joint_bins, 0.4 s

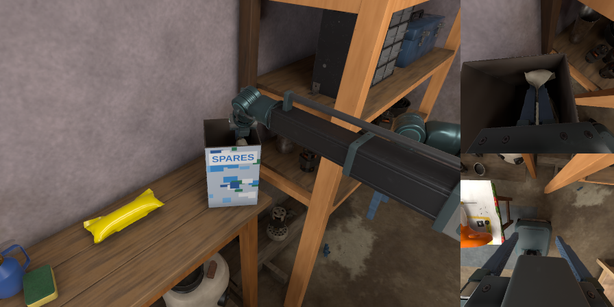R joints -22 4 15 0 -90 22, 441 -25 158, 0 0 -100, 0 -100 0, 80. L joints -3 153 189 23 -62 138, 901 44 203, 46 -35 -82, -62 -78 -1, 4. Torso joints 726. Camera 306 662 748, 58 -56 -58, -70 -72 0

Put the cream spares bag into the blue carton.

128 128 128 128 128 128 255 120 147 147 92 90 150 12 128
